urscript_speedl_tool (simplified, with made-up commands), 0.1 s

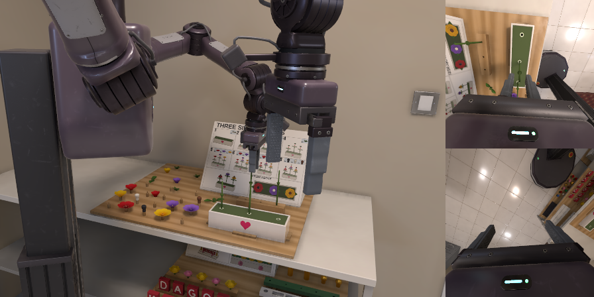R 97 164 460, 0 100 0, -27 0 96, 110. L 110 386 1079, 0 100 0, -35 0 -94, 24. Base. Camera 622, 1 29 96, 100 -3 0

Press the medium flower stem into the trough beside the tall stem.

right: speedl(in_tool([0.000, 0.000, 0.000, 0.00, 0.00, 0.00]), a=5)
right: rq_move(0)
left: speedl(in_tool([0.084, -0.051, -0.041, 0.00, 0.00, 0.00]), a=5)
left: rq_move(190)
set_base([0.000, 0.000, 0.00])
